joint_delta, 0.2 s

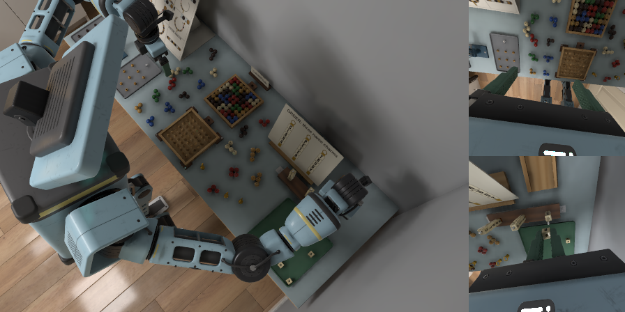R joints 77 45 -43 58 60 -101 -9, 563 -489 162, -1 1 -100, 19 -98 -1, 15. L joints 107 47 -79 122 98 -100 75, 382 193 292, 0 0 -100, 0 -100 0, 110. Torso joints 487. Base. Camera 215 -527 1310, 17 29 -94, 82 -57 -3

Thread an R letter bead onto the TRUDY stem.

R512487494469487512487485 L500500500501500500500500 B500500500
